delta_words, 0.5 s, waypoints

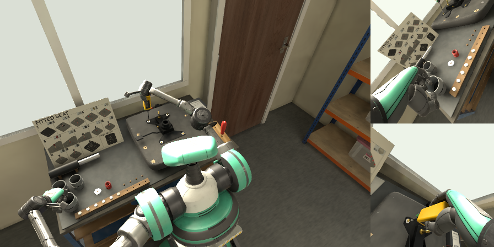R -228 896 1082, 8 99 10, -35 -7 93, 36, tips 13 20 124, 20 71 125, 4 71 125, -13 72 122, -28 86 110. L -535 1008 476, -1 100 0, 3 0 -100, 10, tips 17 -29 106, 18 -65 107, 6 -43 74, -10 -40 66, -21 -39 59. Base. Camera 1914, 1 71 71, 100 -2 0

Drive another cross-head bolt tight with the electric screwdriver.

R down 5 near 1 close 15t501541484i500476492m501487496r501492498l500500500 L right 0 open 1t500500500i500500500m500500499r500500499l499500500 B500500500
